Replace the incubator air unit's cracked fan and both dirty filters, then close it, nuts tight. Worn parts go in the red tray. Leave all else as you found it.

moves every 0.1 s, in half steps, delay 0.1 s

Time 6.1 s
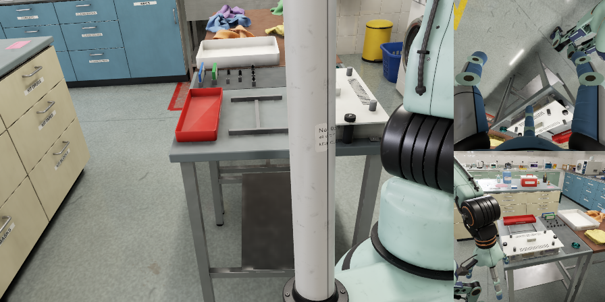C533 R651584433500600500402500479142t500418647i571541647m429541647e585486388

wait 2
B500502499
B499504497
B499506495
B499508494
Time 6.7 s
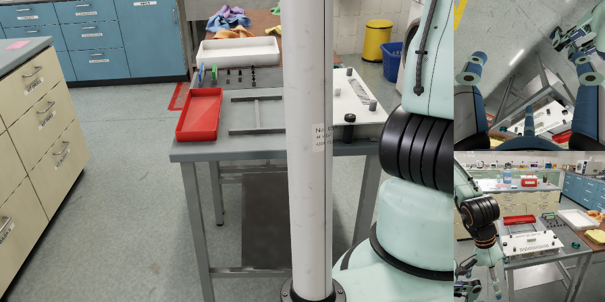C533 R650584432500600500402500480142t500418647i571541647m429541647e584486387

B499510493
B499512492
B498514491
B498516490
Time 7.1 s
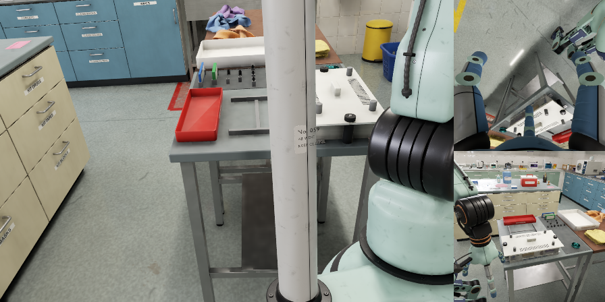C533 R646584428500600500402500483142t500418647i571541647m429541647e579486385

B498518488
B498520486
B498521485
B497522484
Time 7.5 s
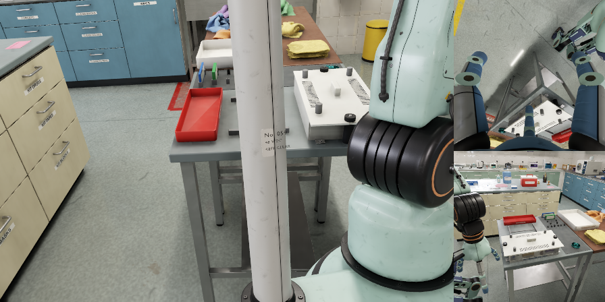C533 R641584423500600500401500486142t500418647i571541647m429541647e572486382

B497524484
B497526483
B497528481
B497529480
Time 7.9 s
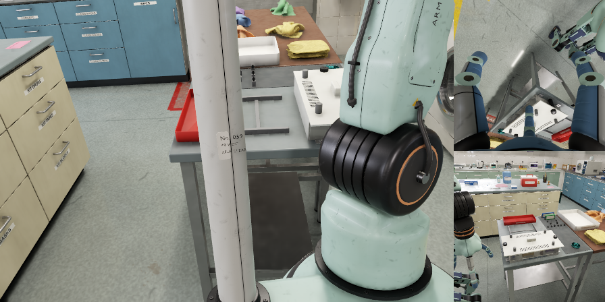C533 R632584415500600500400500492142t500418647i571541647m429541647e561486379

B497530479
B497532478
B496533477
B496534477
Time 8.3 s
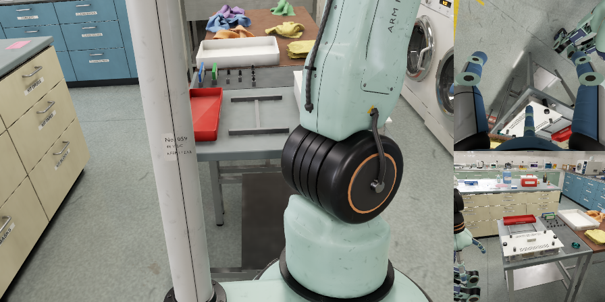C533 R622584407500600500400500499142t500418647i571541647m429541647e549486375

B497534477
B497536475
B496537474
B496538474
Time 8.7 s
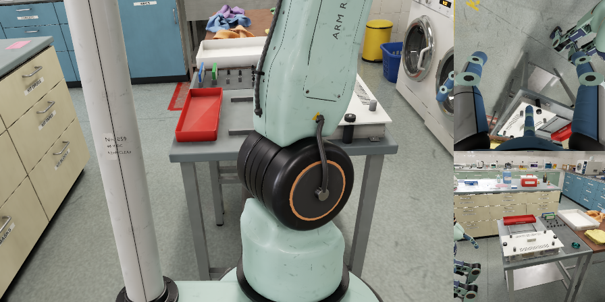C533 R610584398500600500400500506142t500418647i571541647m429541647e534486372

B496538474
B496538474
B496539473
B496540473
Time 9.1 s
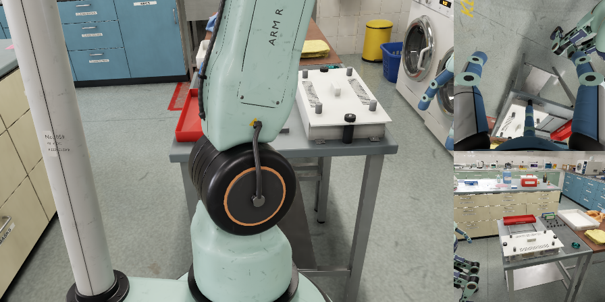C533 R596584390500600500401500514142t500418647i571541647m429541647e518486370

B496540472
B496540473
B496540472
B496540472
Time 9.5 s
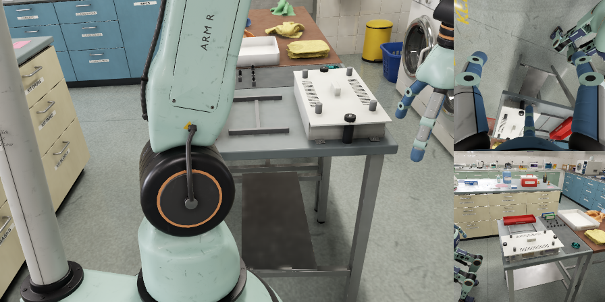C533 R580584383500600500403500523142t500418647i571541647m429541647e501486369

B496540472
B496540473
B496540473
B496540473
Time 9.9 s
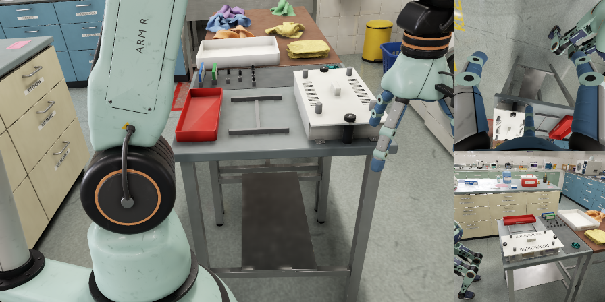C533 R562584376501600500405500532142t500418647i571541647m429541647e485486370

B496538474
B496537474
B496537474
B496536475
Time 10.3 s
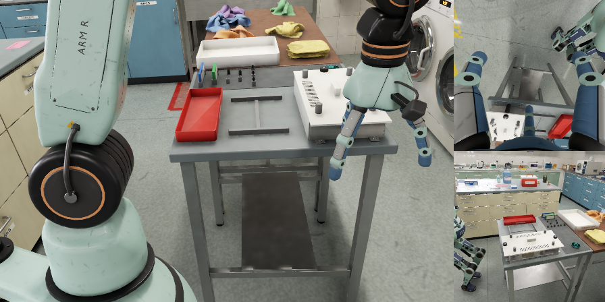C533 R549584372501600500408500538142t500418647i571541647m429541647e469486372

B496536475
B496534477
B496533478
B497532478
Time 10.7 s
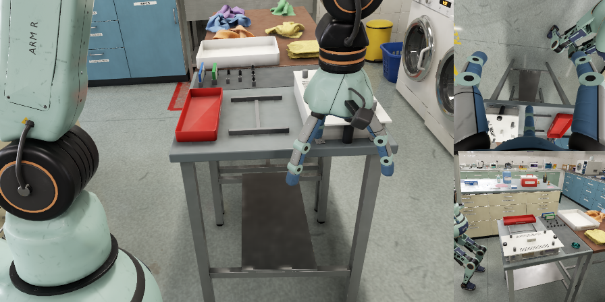C533 R534584369501600500411500545142t500418647i571541647m429541647e455486375

B497531478
B497530479
B497529480
B497527482
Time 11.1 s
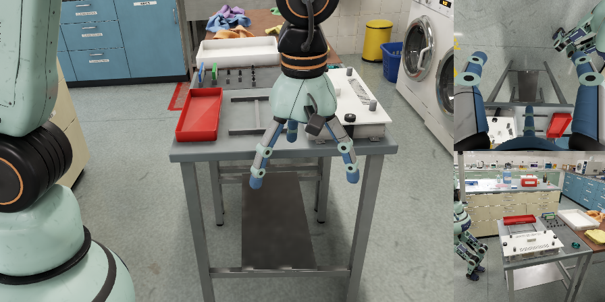C533 R522584367501600500414500551142t500418647i571541647m429541647e443486378

B497525483
B497524484
B497522485
B498520486
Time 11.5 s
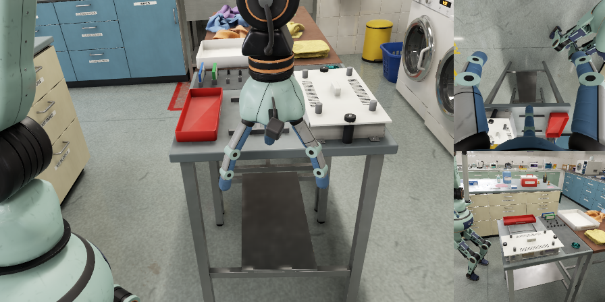C533 R511584367501600500416500555142t500418647i571541647m429541647e433486381

B498518487
B498517488
B498515490
B499513491
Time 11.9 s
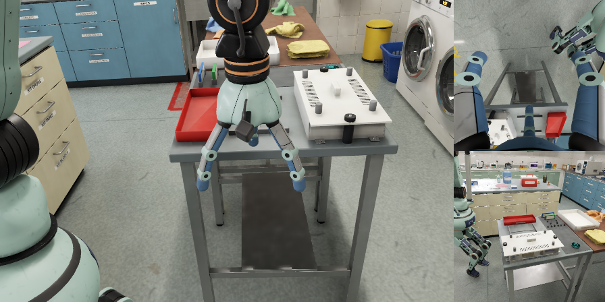C533 R504584366501600500419500558142t500418647i571541647m429541647e426486384

B499511492
B499509494
B499507496
B499505497
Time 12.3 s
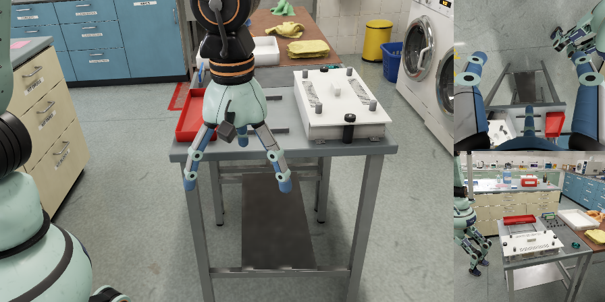C533 R500584366501600500420501560142t500418647i571541647m429541647e423486386

B499503498
hold
B501502498
B502504496
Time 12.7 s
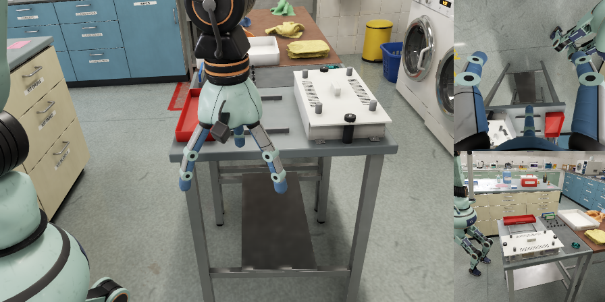C533 R499584366501600500420500560142t500418647i571541647m429541647e422486386

B503508494
B505511492
B506514489
B507517486
